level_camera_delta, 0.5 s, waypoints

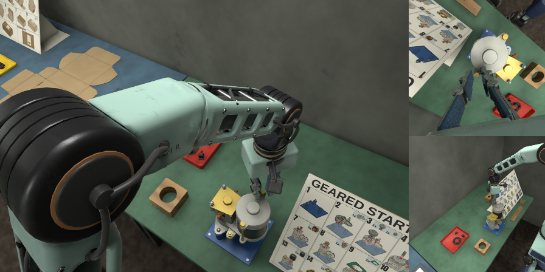R 79 652 329, -1 100 -1, -97 -1 -25, 20. Base. Camera 1719, -8 79 61, 100 10 0

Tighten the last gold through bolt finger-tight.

R495480492500482500500 B500500500
